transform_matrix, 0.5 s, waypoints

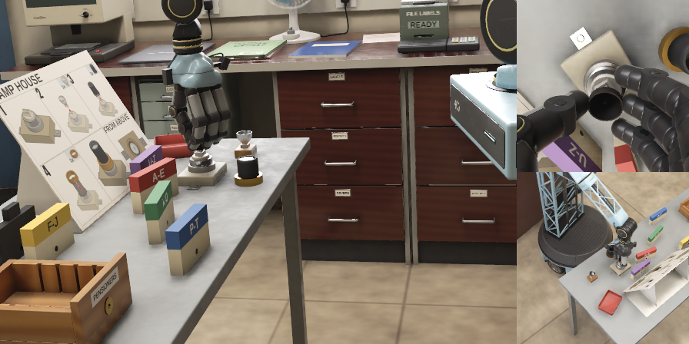R 639 -386 893, 0 0 -100, -65 76 0, 30, tips 0 -25 175, 30 19 177, 0 28 179, -30 21 177. Camera 493 1342 1337, 1 -96 -29, -100 1 -8
matrix: -0.763 -0.646 -0.002 0.639 -0.646 0.763 -0.003 -0.386 0.004 -0.001 -1.000 0.893; gripper: 0.030; thumb: 0.000 -0.025 0.175; index: 0.030 0.019 0.177; middle: 0.000 0.028 0.179; ring: -0.030 0.021 0.177

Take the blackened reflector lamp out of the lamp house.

matrix: -0.752 -0.659 -0.002 0.632 -0.659 0.752 -0.003 -0.390 0.004 -0.001 -1.000 0.909; gripper: 0.014; thumb: 0.000 -0.014 0.172; index: 0.030 0.015 0.176; middle: 0.000 0.015 0.175; ring: -0.030 0.017 0.176
